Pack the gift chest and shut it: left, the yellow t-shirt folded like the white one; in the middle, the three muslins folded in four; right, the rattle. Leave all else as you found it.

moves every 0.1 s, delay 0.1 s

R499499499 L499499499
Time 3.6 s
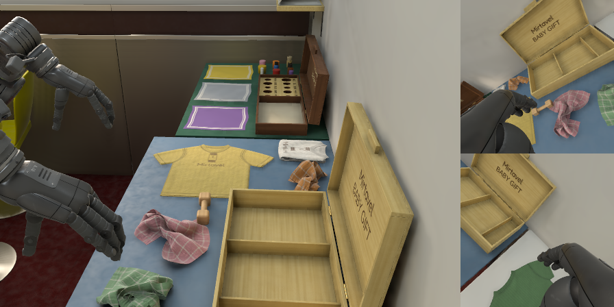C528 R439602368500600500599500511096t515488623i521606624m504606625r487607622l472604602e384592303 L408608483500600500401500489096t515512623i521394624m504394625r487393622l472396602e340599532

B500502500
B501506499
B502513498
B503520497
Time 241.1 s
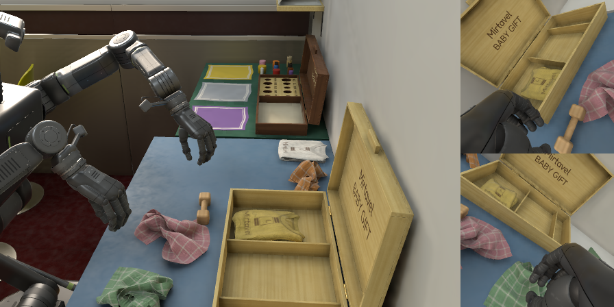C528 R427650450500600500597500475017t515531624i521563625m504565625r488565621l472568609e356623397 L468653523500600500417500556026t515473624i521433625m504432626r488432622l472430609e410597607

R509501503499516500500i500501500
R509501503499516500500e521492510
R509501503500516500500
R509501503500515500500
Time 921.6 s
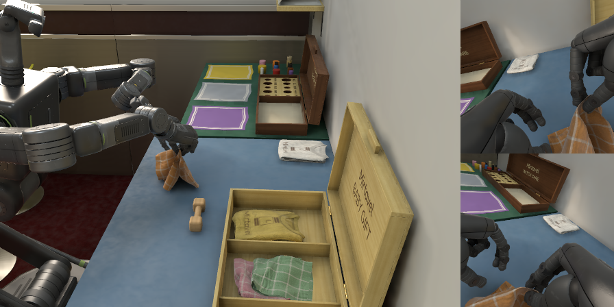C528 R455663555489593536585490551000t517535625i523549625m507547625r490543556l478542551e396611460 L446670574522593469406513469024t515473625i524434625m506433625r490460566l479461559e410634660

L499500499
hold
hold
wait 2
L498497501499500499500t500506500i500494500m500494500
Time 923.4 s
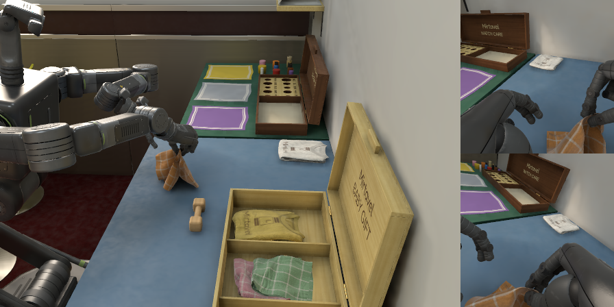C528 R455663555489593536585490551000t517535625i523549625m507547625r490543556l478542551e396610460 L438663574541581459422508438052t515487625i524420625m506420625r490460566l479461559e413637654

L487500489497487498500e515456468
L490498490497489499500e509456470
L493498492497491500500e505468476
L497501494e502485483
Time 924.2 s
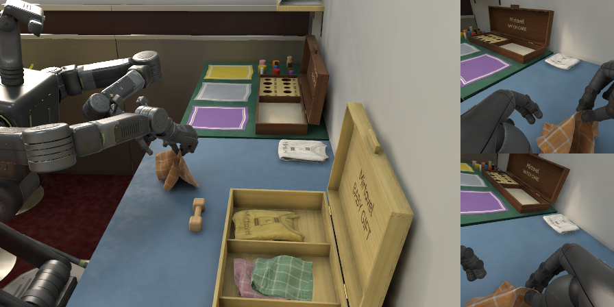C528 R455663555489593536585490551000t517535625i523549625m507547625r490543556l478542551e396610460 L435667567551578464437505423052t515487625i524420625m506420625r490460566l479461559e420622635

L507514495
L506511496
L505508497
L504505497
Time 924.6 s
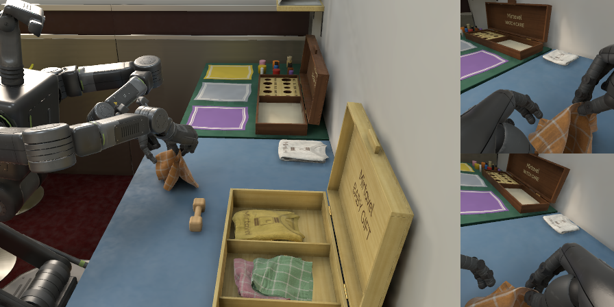C528 R455663555489593536585490551000t517535625i523549625m507547625r490543556l478542551e396610460 L438673565551578464437505423052t515487625i524420625m506420625r490460566l479461559e420625634

L502504498
hold
hold
hold
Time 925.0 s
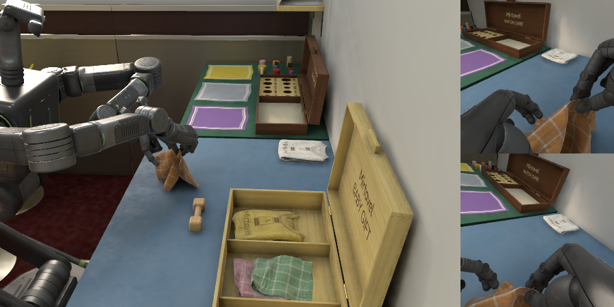C528 R455663555489593536585490551000t517535625i523549625m507547625r490543556l478542551e396610460 L439674564551578464437505423052t515487625i524420625m506420625r490460566l479461559e420626633

L500499500t500494500i500505500m500505500
L500500500
Lt500494500i500505500m500505500
L499501500t500495500i500505500m500505500
Lt500496500i500505500m500505500
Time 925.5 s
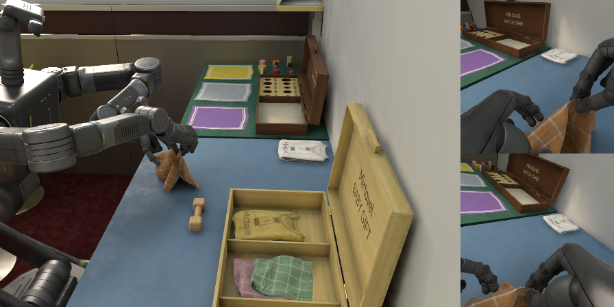C528 R455663555489593536585490551000t517535625i523549625m507547625r490543556l478542551e396610460 L439674564551578464437505423040t515481625i524425625m506425625r490460566l479461559e420626633

L499501500t500496500i500505500m500505500
Lt500495500i500505500m500505500
Lt500495500i500505500m500505500
Lt500495500i500505500m500505500
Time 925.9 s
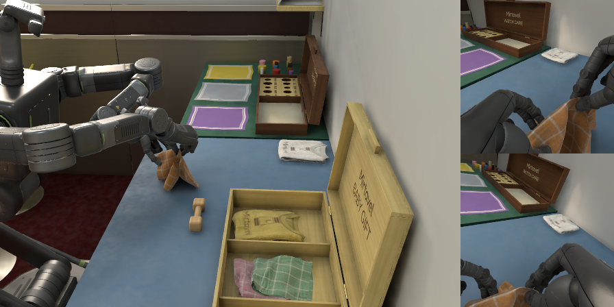C528 R455663555489593536585490551000t517535625i523549625m507547625r490543556l478542551e396610460 L439675564551578464437505423028t515475625i524432625m506432625r490460566l479461559e420627633

Lt500495500i500505500m500505500
Lt500495500i500505500m500505500
Lt500495500i500505500m500505500
Lt500495500i500505500m500505500
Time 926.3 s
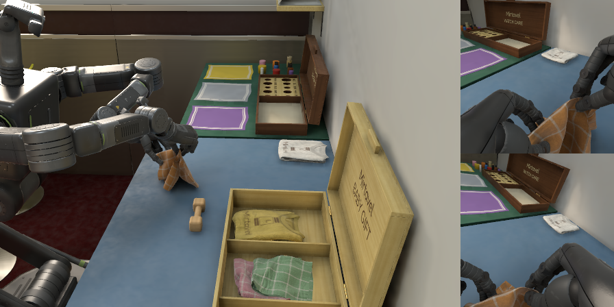C528 R455663555489593536585490551000t517535625i523549625m507547625r490543556l478542551e396610460 L439675564551578464437505423016t515469625i524438625m506438625r490460566l479461559e420627633

Lt500494500i500505500m500505500
Lt500494500i500505500m500505500
Lt500494500i500505500m500505500
Lt500494500i500506500m500505500
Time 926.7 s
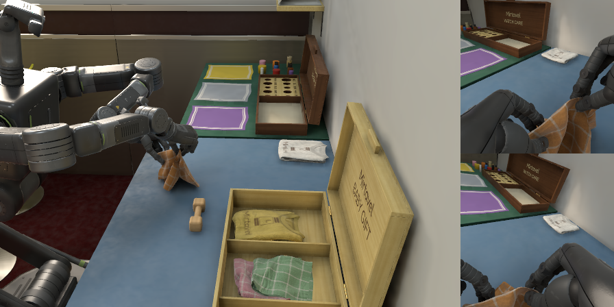C528 R455663555489593536585490551000t517535625i523549625m507547625r490543556l478542551e396610460 L439675564551578464437505423002t515462625i524445626m506445626r490460566l479461559e420627633

Lt500493499i499506499m500506499
Lt500492499i499507499m500507499
Lt500495498i499504499m499504498
Lt501482494i497509497m499510495r500499498l500500499
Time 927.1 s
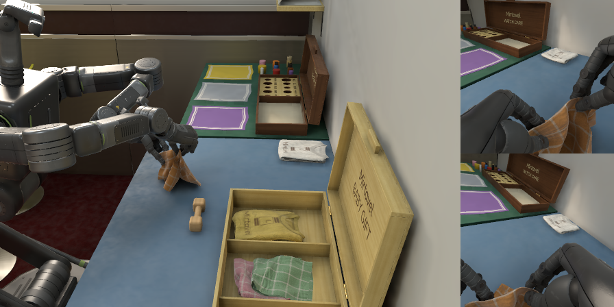C528 R455663555489593536585490551000t517535625i523549625m507547625r490543556l478542551e396610460 L439675564551578464437505423001t515463626i525448626m507446627r490460566l479461559e420627633

Lt503469487i495515494m498516491r500500497l500500497
Lt504461481i494519491m498519488r500500497l501500497
Lr500500497
Lr500500497l501499498
Li494517492m499518490r500500497l500500498
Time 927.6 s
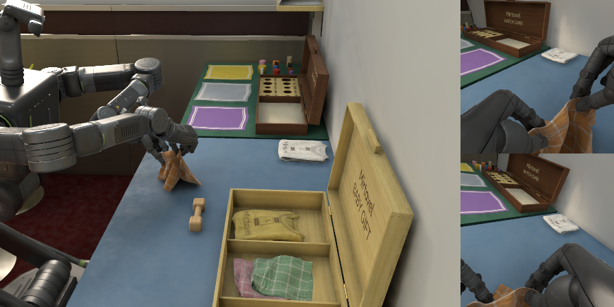C528 R455663555489593536585490551000t517535625i523548625m507547625r490543556l478542551e396610460 L439675564551578464437505423000t514461625i525449626m506447626r491460563l479461556e420627633

Lr500500497l500500498
L500499501r500500497l500500498
L500497503501501500500l500499498
R499497501500498500500 L501495505502502501500r499499498l500499498
R499496501500496500500 L502493507503504502500
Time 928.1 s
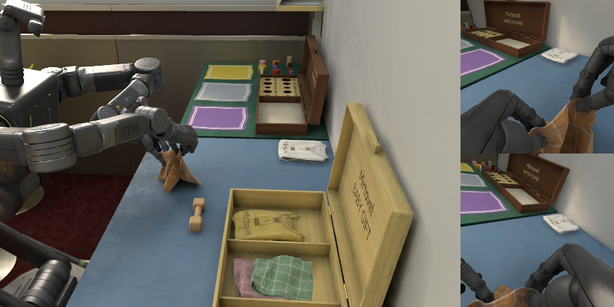C528 R455663555489593536585490551000t517535625i523548625m507547625r490543556l478542551e396610460 L439675564551578464437506423000t514460625i525449626m506447626r491460558l479460553e420626634

R499494500500495500500 L504491509504506502500l500499499
R499492500500495499500 L505488510505508503500r500499499l500499499
R499490500500496499500 L506485511506509503500
R499489500500497500500 L506483510506510503500r500499499
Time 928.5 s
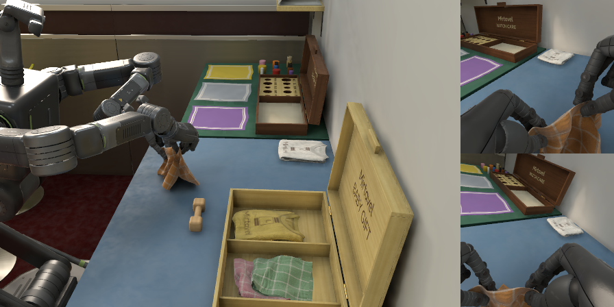C528 R455661555487593535581490557000t517535625i523549625m507547625r490543556l478542551e396612460 L441671568544582465429508430000t514460625i525450626m506447626r490459557l478458551e417621643

R499489500500497500500 L506483508506510503500r500498499
R499487500 L507481505506511503500e490483517
R499486499500500500500 L506481502505511502500e491484515
R500482497500502500500 L505478499505511502500e492485512
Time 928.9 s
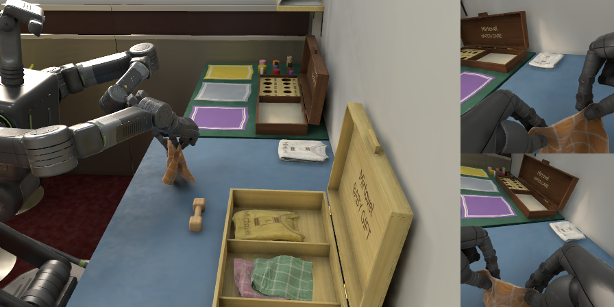C528 R455656555486593534579490560000t517535625i523549625m507547625r490543556l478542551e396611460 L444664571535587466419510443000t514460625i525450626m506447626r490457556l478458551e413614650

R500480495500504500500 L505476498505511502500e492486510
R500477494501506499500 L506473497505512501500e491484510
R499478493501507499500 L506475498505512501500
R500480492500507499500 L506478497504511501500
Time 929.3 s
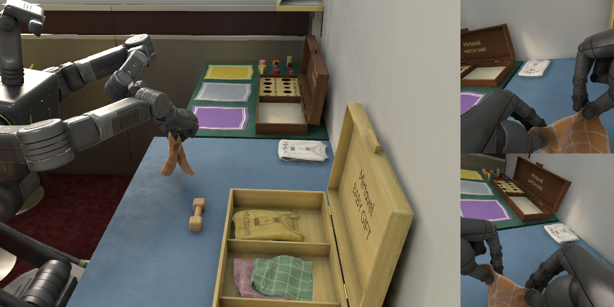C528 R455648553489593536583489555000t517535625i523548625m507547625r490543556l478542551e393606458 L446654570527591467410512458000t514460625i525450626m506447626r490457556l478458551e410608654

R501482490500507499500 L507480496503510501500
R501485488501506499500 L508484493502510500500
R502488485501506499500 L508487490502509499500
R502489481500507499500 L508488485502508499500
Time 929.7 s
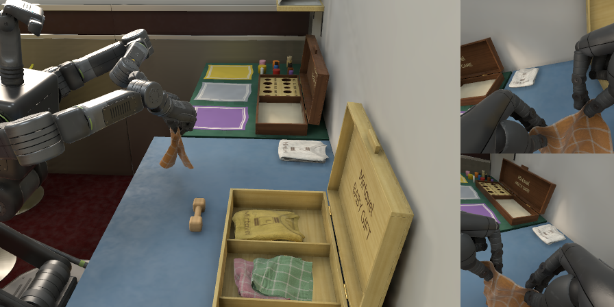C528 R456641548493592538588487546000t517535625i523549625m507547625r490543556l478542551e389603455 L449647568521592468405512472000t514460625i525449626m506447626r490457556l478458551e409606655

R502490477500508499500 L508489480501508499500
R503491474500508498500e486495488 L509490476501508498500
R504491473500507498500e485496487 L510492474500508498500e507496482
R504492472500507498500e486498488 L510493473500507498500
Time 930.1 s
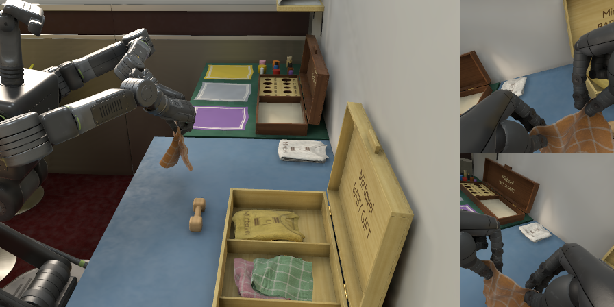C528 R458638540499592538592486537000t517535625i523549625m507547625r490543556l478542551e385601452 L453644561519593468403514483000t514460625i525449626m506447626r490457556l478458551e411605651

R504493472501507498500 L510493473500507498500
R504495474501507499500 L510495474500507498500
R504495475500507499500 L510495476499507498500
R503497477499507499500 L509496478499507498500
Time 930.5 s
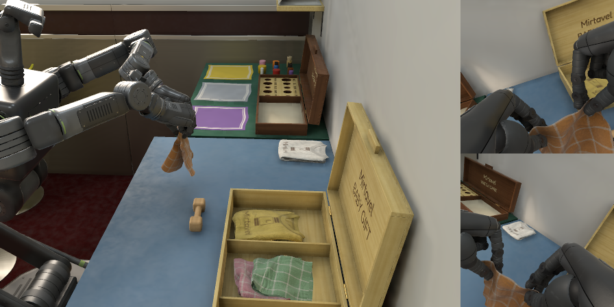C528 R461635527505592540595483526000t517535625i523548625m507546625r490543556l478542551e378602445 L458641548518592466402517495000t514460625i525450626m506447626r490457556l478458551e414604641

R503497478500507498500 L509497478500507498500
R504496477500507498500 L509497478500506498500e504498482
R504496477500506499500 L509497477500506498500e504499481
R503497477500506499500 L509496477500506498500
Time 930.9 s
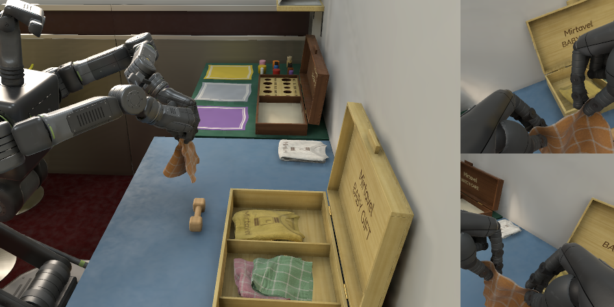C528 R463634517511592539597481517000t517535625i523548625m507546625r490543556l478542551e374603442 L462640538516592464402519504000t514460625i525449626m506447626r490457556l478458551e416604634

R503498478500506499500 L509498478499506499500
R504498478500506498500 L509498478499506499500
R505497478500506498500 L509498479499506499500
R504498480500506499500 L508498480499506498500
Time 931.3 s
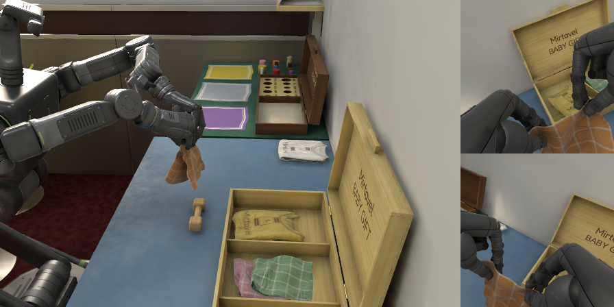C528 R465634507516591538597479508000t517535625i523548625m507546625r490543556l478542551e370604439 L467639528514592463403520513000t514460625i525450626m506447626r490457556l478458551e418606626

R502498484499505499500 L507498483499504498500
R501498489 L505498489499503499500
R501498493500502500500 L502498493
R500499497500501500500e499499500
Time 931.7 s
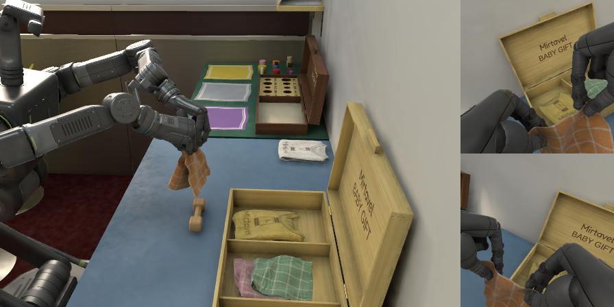C528 R467634500520591536597478503000t517535625i523548625m507546625r490543556l478542551e369605437 L470639521513591462404522518000t514460625i525450626m506447626r490457556l478458551e419607622

Re499497501 Le499497498
hold
L499498501
hold
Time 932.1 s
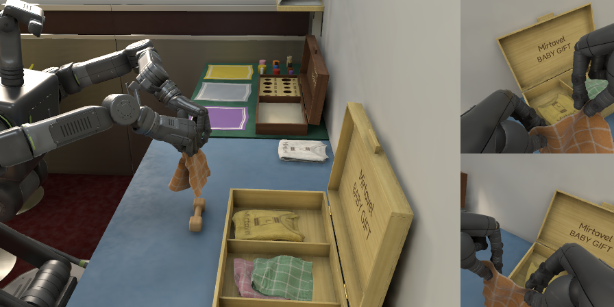C528 R467634499520591536598478502000t517535625i523548625m507546625r490543556l478542551e368604437 L470639520513591461404522518000t514460625i525450626m506447626r490457556l478458551e419607621

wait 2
L499499502
R499498502 L499499503
R499498503
hold
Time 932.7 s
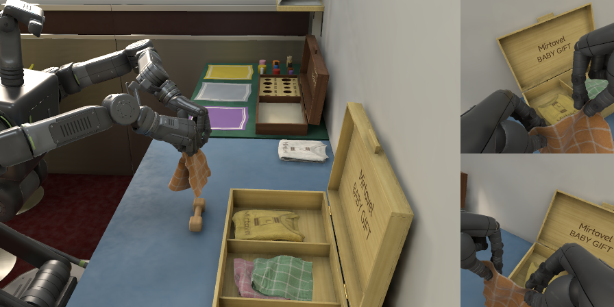C528 R467634500520591536598478502000t517535625i523548625m507546625r490543556l478542551e368604438 L470639521513591461404522518000t514460625i525450626m506447626r490457556l478458551e419607621

hold
hold
hold
hold
B501498500
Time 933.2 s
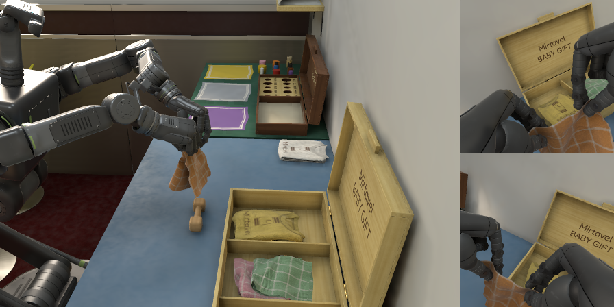C528 R467634500520591536598478502000t517535625i523548625m507546625r490543556l478542551e368604438 L470639521513591461404522518000t514460625i525450626m506447626r490457556l478458551e419607621

B504491500
B509480500
B515469500
L500501496501501500500 B520460500
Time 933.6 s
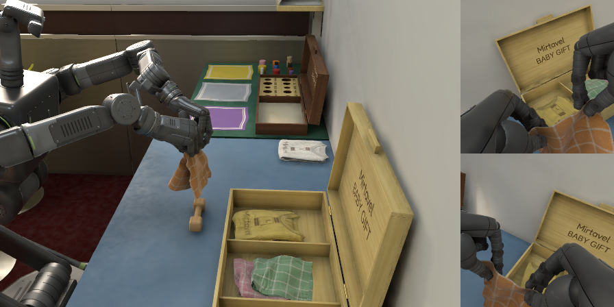C528 R469633493520591536597478502000t517535625i523548625m507546625r490543556l478542551e371604430 L473639514514591461404522518000t514460625i525450626m506447626r490457556l478458551e422607613

B523452500
B525446500
B527443500
B528442500
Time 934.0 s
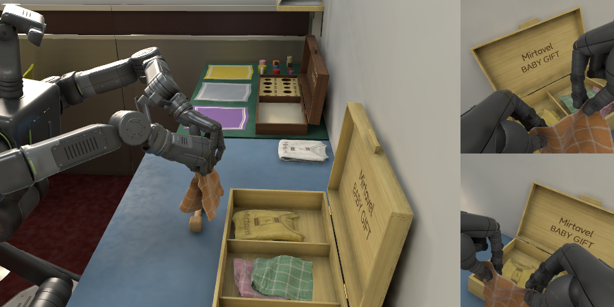C528 R479634469520591536598478502000t517535625i523548625m507546625r490543556l478542551e380604406 L482639489513591461404522519000t514460625i525450626m506447626r490457556l478458551e431607590

L499498501 B528443500
B526446501
B523451501
B520458500
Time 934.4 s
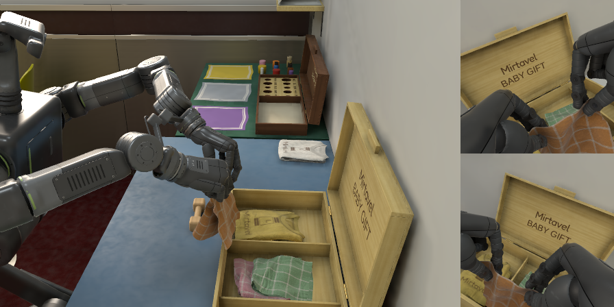C528 R488634444520591537598478502000t517535625i523548625m507546625r490543556l478542551e390604382 L491640465513591462404522519000t514460625i525450626m506447626r490457556l478458551e440607566

B516466499
B511476500
B506487500
hold
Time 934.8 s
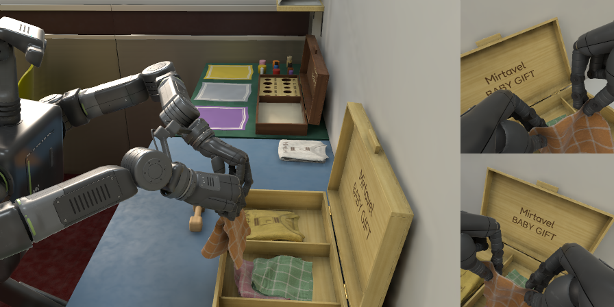C528 R492634433520591537598478502000t517535625i523548625m507546625r490543556l478542551e393604372 L495639453513591462404522519000t514460625i525450626m506447626r490457556l478458551e443607555

hold
hold
hold
hold
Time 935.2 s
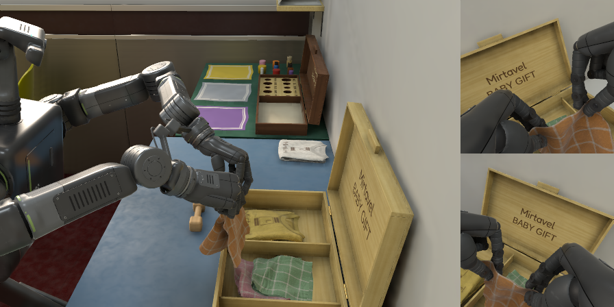C528 R492633434520591536597478502000t517535625i523548625m507546625r490543556l478542551e394604371 L495639455513591461404522519000t514460625i525450626m506447626r490457556l478458551e444607555

hold
hold
hold
hold
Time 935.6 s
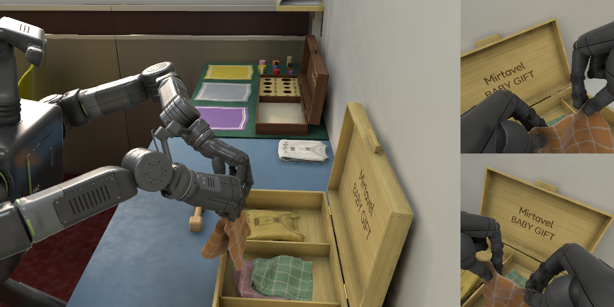C528 R492634433520591537598478502000t517535625i523548625m507546625r490543556l478542551e394604370 L495639453513591461404522519000t514460625i525450626m506447626r490457556l478458551e444607554

R499499501 L499499501
hold
hold
hold
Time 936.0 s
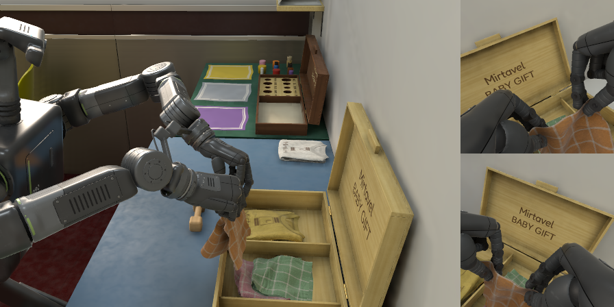C528 R492634433520591536598478502000t517535625i523548625m507546625r490543556l478542551e394604370 L495639453513591461404522519000t514460625i525450626m506447626r490457556l478458551e444607554

hold
R502499501500500499500 L502499502500500499500
R506500502500500498500 L507500502500500498500
R512501502500500497500 L513501502499500497500
R517502502500500496500 L517502503499500496500
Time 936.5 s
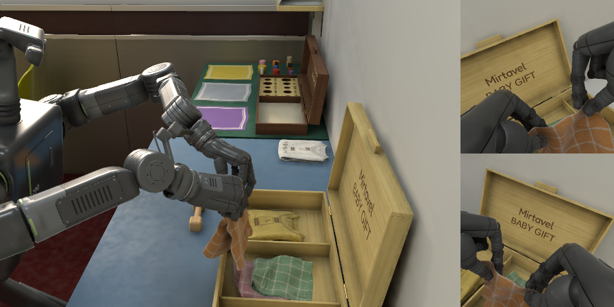C528 R494634433521591537597476502000t517535625i523548625m507546625r490543556l478542551e394604371 L497640454515591462405524519000t514460625i525450626m506447626r490457556l478458551e444607554

R521503503500500494500 L521502504498500494500
R522503504500500492500 L524503504498500492500
R522504503500500492500t500520493m498492496 L525503503498500492500
R522504502500500492500t500518494m498493497 L523503502498500492500e502508496
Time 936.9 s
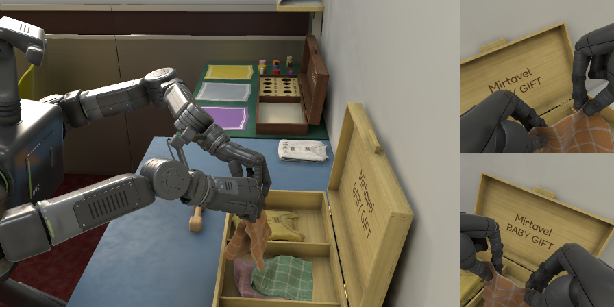C528 R505636434530588537594467502000t517535625i523548625m506546625r490543556l478542551e400607374 L509641455524588459408534518000t514460625i525450626m506447626r490457556l478458551e445612553

R520504500500500491500 L521503501498500492500e502508495
R519504500500500491500 L521503500498500491500e502511495
R518504499500500490500m500494496 L520503500498500490500e502512495
R517504499500500490500 L518504500498500490500
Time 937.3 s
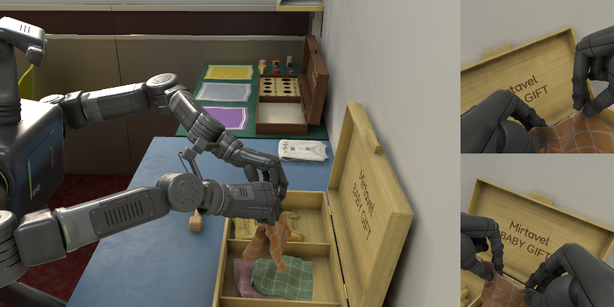C528 R514638434541583537589455502000t517535625i523548625m504545625r490543556l478542551e404610376 L519643454535584457413545518000t514460625i525450626m506447626r490457556l478458551e446616551

R515504499500500490500 L517503500498500490500
R514505500500500490500t500518494 L516504500497500490500
R514505500500500489500 L516503499497500489500
R515506500500500489500 L517505500497500489500
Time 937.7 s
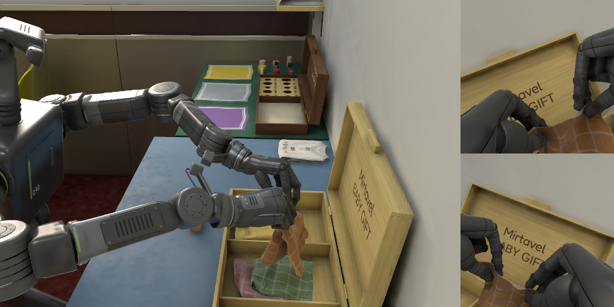C528 R521640433553576537582442503000t516535625i523548625m504545624r490543556l478542551e407617376 L527645454546576455420558516000t514460625i525450626m506447626r490457556l478458551e447622549

R516506499500501489500 L517505500497500490500
R516507499500500489500t501519493 L518506500498500490500
R517509499500500489500t501523491i497489495m501492495 L518507499498500489500
R518510499500500489500t501521492i497490496m501493496 L519509499498500490500e498523484
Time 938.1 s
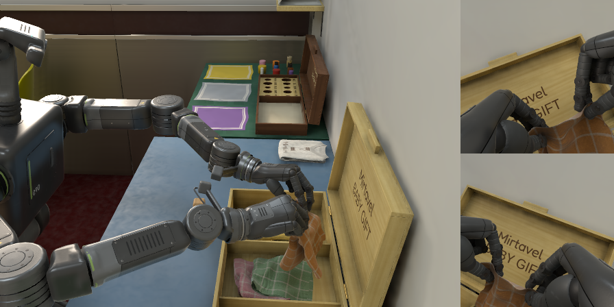C528 R528643433562569538573432502000t516535625i523548625m504545624r490543556l478542551e410627377 L534647453556569453428568515000t513460625i525450626m506447626r490457556l478458551e447629547

R517511499501501491500t500519493i497491496m501494496 L518510499497500491500e497522483
R514510499501501492500t500518494i497492497m499494497e509536514 L515508499498500492500e496521483
R510508499500500494500e507529513 L510506500499500494500
R507504500500500496500e505519510 L506503501499500496500
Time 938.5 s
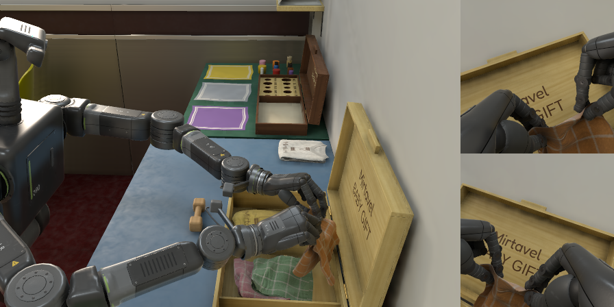C528 R536648432571560538564423502000t517535625i524547625m506545625r490543556l478542551e414644383 L542652452564560451438577513000t513460625i525450626m506447626r490457556l478458551e446640540

R503500501500500497500e503509506 L502501501
hold
hold
hold
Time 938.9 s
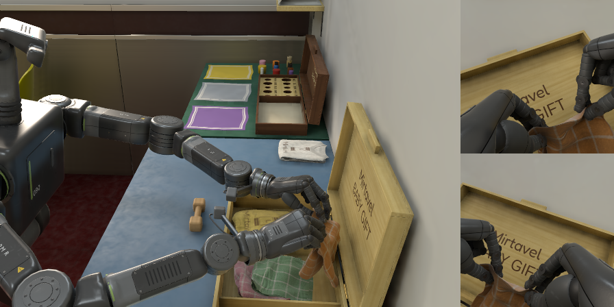C528 R537649432572558538562422501000t517535625i524547625m506545625r490543556l478542551e415647384 L543652452565558451439578512000t513460625i525450626m506447626r490457556l478458551e446641539

hold
hold
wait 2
R500500501 L500500501
R501502501 L501502501
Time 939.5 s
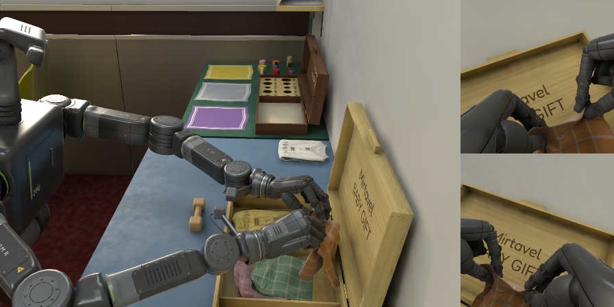C528 R537649432572558538562422501000t517535625i524547625m506545625r490543556l478542551e415647384 L543653452565558451439578512000t513460625i525450626m506447626r490457556l478458551e446641538

R502505500 L502504501
R502506500 L503506501500499499500
R502508501 L502508501
R500510501 L500511502
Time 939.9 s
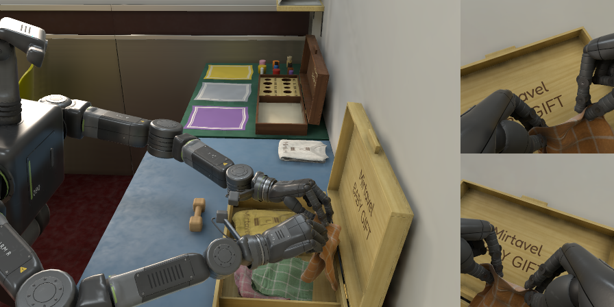C528 R538652431572558538562422501000t517535625i524547625m506545625r490543556l478542551e416648386 L545656452565558452439579512000t513460625i525450626m506447626r490457556l478458551e445644536

R497511501 L496511502
R493511501 L493510502
R490507502e494516500 L490506502
R487504502e492516499 L487503502
